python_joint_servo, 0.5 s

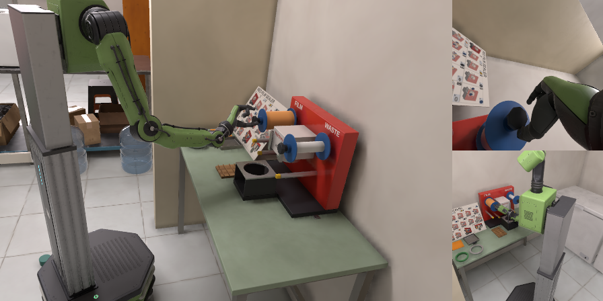R joints 6 21 72 38 -32, 615 -325 288, 93 -37 0, 28 69 67, 37, tips 12 9 124, 15 78 126, 6 43 74, -10 40 66. Torso joints 822. Base. Camera -341 -1272 775, 59 68 -44, 78 -62 8
arm.servo_j([0.105, 0.363, 1.248, 0.655, -0.551])
arm.gripper.move(0.037)
arm.move_thumb(0.012, 0.009, 0.124)
arm.move_index(0.015, 0.078, 0.126)
arm.move_middle(0.006, 0.043, 0.074)
arm.move_ring(-0.010, 0.040, 0.066)
torso.move(0.822)
base.move(0.000, 0.000, 0.000)

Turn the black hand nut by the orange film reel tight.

arm.servo_j([0.160, 0.299, 1.052, 0.793, -0.603])
arm.gripper.move(0.021)
arm.move_thumb(0.021, 0.025, 0.123)
arm.move_middle(0.007, 0.043, 0.074)
base.move(0.000, 0.000, 0.002)
